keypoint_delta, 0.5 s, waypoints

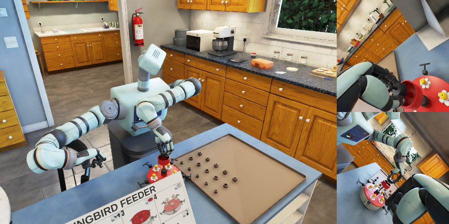R -253 552 662, 35 91 25, 74 -42 52, 0, tips 18 37 68, 14 40 105, 5 37 63. L -22 594 798, 3 100 0, -82 3 58, 17, tips 13 -23 104, 19 -55 106, 6 -51 105. Base. Camera 752, 0 45 89, 100 1 0

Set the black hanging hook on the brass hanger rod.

R500500501501500499501500499t501500500i500499500m500500500 L500504500511499491487500509t501491498i499508498m500501500 B500500501
